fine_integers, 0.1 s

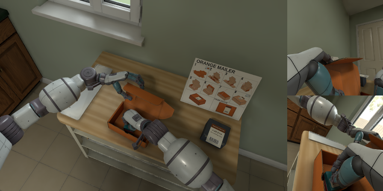R 643 21 894, 14 22 -97, 54 80 26, 5, tips 21 46 154, 30 71 155, 6 72 154. L 784 42 992, -11 -83 -54, -58 50 -64, 69, tips 23 -13 153, 30 -103 155, 5 -103 155. Base. Camera 224 -156 1823, 55 15 -82, 34 -94 6
64295,2059,89352,8829,29100,3883,508,2114,4579,15387,2996,7097,15475,608,7157,15411,78439,4162,99178,6883,-23619,12286,6896,2303,-1332,15310,2966,-10286,15476,527,-10251,15499,0,0,0

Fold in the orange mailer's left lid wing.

64365,1898,88032,8861,29114,3849,2032,2103,3063,15583,2995,7153,15409,608,7174,15420,78541,4260,99081,6887,-23606,12313,6524,2003,-1732,15310,2964,-10278,15477,529,-10213,15464,1,1,3
